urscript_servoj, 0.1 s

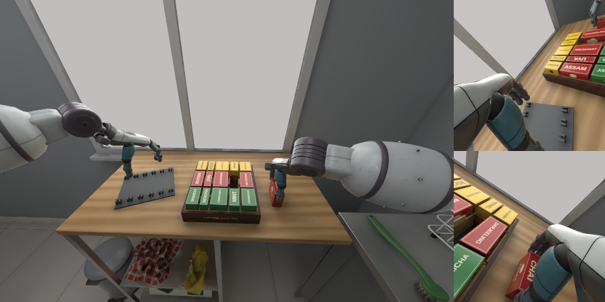R joints 107 57 -86 126 48 -79 75, 670 -182 979, 0 0 -100, 100 -5 0, 89, tips 22 2 153, 30 111 155, 6 111 155. L joints 128 74 -100 111 88 -54 8, 699 351 1050, 0 1 -100, -86 50 1, 104, tips 21 5 153, 30 -120 154, 6 -120 154. Torso joints 446. Base. Head 2 32. Camera 222 3 1423, 85 3 -53, 3 -100 0
servoj([1.8733, 0.9999, -1.4946, 2.1938, 0.8464, -1.3751, 1.3032]) # right
rq_move(65) # right
set_thumb([0.022, 0.002, 0.153]) # right
set_index([0.030, 0.111, 0.155]) # right
set_middle([0.006, 0.111, 0.155]) # right
servoj([2.2291, 1.2870, -1.7422, 1.9349, 1.5342, -0.9366, 0.1417]) # left
rq_move(31) # left
set_thumb([0.021, 0.005, 0.153]) # left
set_index([0.030, -0.120, 0.154]) # left
set_middle([0.006, -0.120, 0.154]) # left
set_torso([0.446])
set_base([0.000, 0.000, 0.0000])
set_head([0.0338, 0.5601])

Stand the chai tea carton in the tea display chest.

servoj([1.8755, 1.0000, -1.4924, 2.1945, 0.8499, -1.3777, 1.3020]) # right
rq_move(98) # right
set_thumb([0.022, 0.016, 0.154]) # right
set_index([0.030, 0.107, 0.156]) # right
set_middle([0.006, 0.110, 0.155]) # right
rq_move(32) # left
set_thumb([0.021, 0.004, 0.153]) # left
set_base([0.000, 0.000, -0.0001])
